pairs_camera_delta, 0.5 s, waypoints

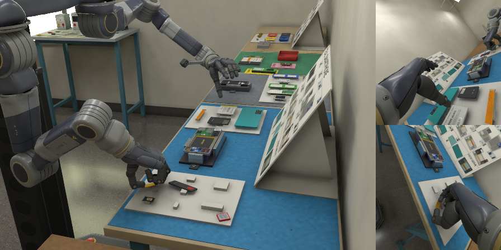R -92 152 951, 4 91 41, 93 -18 31, 11, tips 17 28 107, 17 64 109, 7 44 70, -10 40 62, -21 39 56. L 123 -133 1308, 24 88 -42, -16 46 87, 96, tips 15 12 123, 21 -106 124, 4 -106 125, -13 -107 122, -28 -104 102. Base. Camera 528, -4 -91 -40

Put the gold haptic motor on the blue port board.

R: position x=-2 y=-11 z=-5 rotation rx=-0.1 ry=+0.4 rz=+0.2 grip=-11 thumb thumb_x=+0 thumb_y=+3 thumb_z=-2 index index_x=+0 index_y=-5 index_z=-2 middle middle_x=+0 middle_y=+0 middle_z=-5 ring ring_x=+0 ring_y=+0 ring_z=-4 little little_x=+0 little_y=+1 little_z=-3 | L: position x=+0 y=+0 z=+0 | base forward=+0 left=+0 turn_left=+0.0
